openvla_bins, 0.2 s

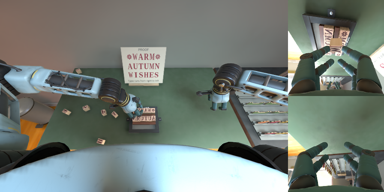R 381 38 515, 39 49 78, 12 -87 49, 39, tips 18 -27 131, 19 27 131, -19 28 131, -19 -27 131. L -31 73 510, 38 41 83, -13 -86 49, 25, tips 18 21 131, 19 -21 131, -19 -12 128, -19 12 129. Base. Head 0 60. Camera 585, 0 -50 -87

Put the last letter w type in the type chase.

128 128 128 128 128 128 90 128 128 128 128 128 128 128 128 128 128 128 128 160 148 118 128 134 139 24 128 128 128 128 128 128 128 128 128 128 128 128 128 128 128 128 128
